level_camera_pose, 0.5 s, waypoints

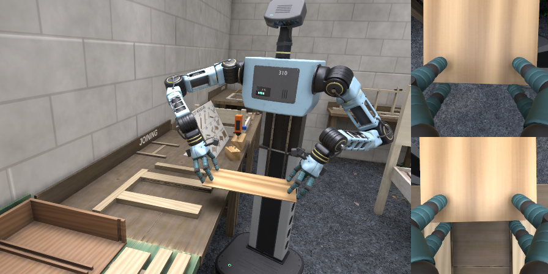R 37 467 976, 44 89 -13, -28 0 -96, 75, tips 19 -46 131, 19 46 131, -19 47 131, -19 -46 131. L 349 467 889, -43 89 11, 26 0 97, 76, tips 19 46 131, 19 -46 131, -19 -46 130, -19 46 131. Base. Camera 1376, 1 31 95, 100 -4 0
R509617494544589487472500404075t500500500i500500500m500500500r500500500 L587617472457589511526500597076t500500500i500500500m500500500r500500500 B500500500

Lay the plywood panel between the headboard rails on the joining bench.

R492621499545588487473500404075m500498500r500499501 L569621478456589512526500596076t500500499m500501500r500500499
